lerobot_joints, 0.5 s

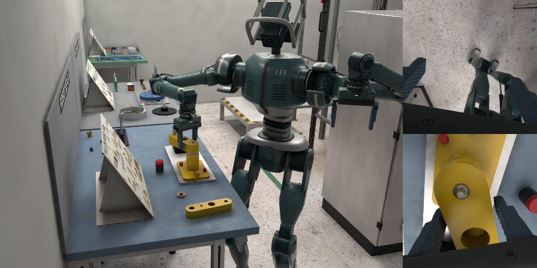R joints 64 64 -70 129 -101 94 -7, 345 -244 975, 0 0 -100, 94 -35 0, 62. L joints 116 87 -86 120 -73 115 -123, 311 390 1168, 0 0 -100, 34 -94 0, 110. Torso joints 452. Base. Camera 1654 613 1608, -80 -48 -35, -52 86 0
{"right_j1.pos": 63.9, "right_j2.pos": 64.1, "right_j3.pos": -70.1, "right_j4.pos": 128.8, "right_j5.pos": -101.1, "right_j6.pos": 94.2, "right_j7.pos": -7.3, "right_grip.pos": 56, "left_j1.pos": 116.3, "left_j2.pos": 86.7, "left_j3.pos": -86.4, "left_j4.pos": 119.6, "left_j5.pos": -72.6, "left_j6.pos": 114.7, "left_j7.pos": -123.4, "left_grip.pos": 100, "t1.pos": 452.0, "forward.pos": 0.0, "left.pos": 0.0, "turn_left.pos": 0.0}

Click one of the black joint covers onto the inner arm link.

{"right_j1.pos": 66.8, "right_j2.pos": 63.8, "right_j3.pos": -68.0, "right_j4.pos": 129.2, "right_j5.pos": -97.2, "right_j6.pos": 97.7, "right_j7.pos": -6.7, "right_grip.pos": 56, "left_j1.pos": 116.3, "left_j2.pos": 86.7, "left_j3.pos": -86.4, "left_j4.pos": 119.6, "left_j5.pos": -72.6, "left_j6.pos": 114.7, "left_j7.pos": -123.4, "left_grip.pos": 100, "t1.pos": 452.0, "forward.pos": 0.0, "left.pos": 0.0, "turn_left.pos": 0.0}
